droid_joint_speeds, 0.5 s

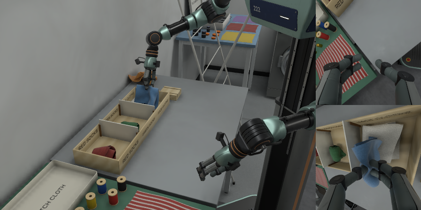R joints -14 50 86 72 -59 121, 407 -454 136, 27 30 -92, -62 -67 -40, 3, tips 0 -10 144, 12 10 145, -12 11 146. L joints -12 6 99 32 -67 -5, 426 169 107, 33 -41 -85, -94 -8 -33, 30, tips 0 24 146, 12 -23 147, -12 -23 147. Torso joints 940. Base. Camera 854 811 800, -32 -81 -50, -93 37 -1

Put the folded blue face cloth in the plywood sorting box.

[0.05, -0.11, -0.16, -0.27, -0.08, -0.04, 1.00, 0.000, 0.003, -0.002, 0.000, 0.000, 0.000, 0.000, 0.000, 0.000, 0.00, 0.00, 0.00, 0.00, 0.00, 0.00, 0.76, 0.000, 0.000, 0.000, 0.000, 0.000, 0.000, 0.000, 0.000, 0.000, 0.000, 0.000, 0.000, 0.000]
